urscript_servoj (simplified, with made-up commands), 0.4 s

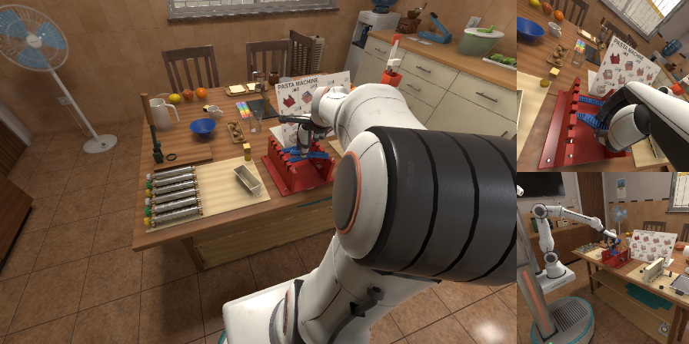R joints 27 -4 118 -4 34 -15, 551 -215 159, 0 0 -100, 92 -39 0, 15, tips 20 48 176, 33 84 178, 8 84 178, -14 61 79, -31 60 72. Torso joints 367. Base. Head -18 46. Camera 18 131 675, 66 -21 -72, -30 -95 0
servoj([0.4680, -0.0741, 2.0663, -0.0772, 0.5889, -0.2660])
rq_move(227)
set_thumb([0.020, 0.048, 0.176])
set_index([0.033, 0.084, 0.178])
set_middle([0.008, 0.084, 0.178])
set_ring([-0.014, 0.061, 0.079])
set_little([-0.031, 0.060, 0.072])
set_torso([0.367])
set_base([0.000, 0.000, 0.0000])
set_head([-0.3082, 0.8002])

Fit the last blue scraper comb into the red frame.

servoj([0.4519, -0.0482, 2.0893, -0.1173, 0.5479, -0.2096])
rq_move(255)
set_thumb([0.022, 0.065, 0.171])
set_index([0.032, 0.077, 0.175])
set_middle([0.008, 0.076, 0.175])
set_ring([-0.014, 0.062, 0.079])
set_base([0.000, 0.000, 0.0002])
set_head([-0.3063, 0.8005])
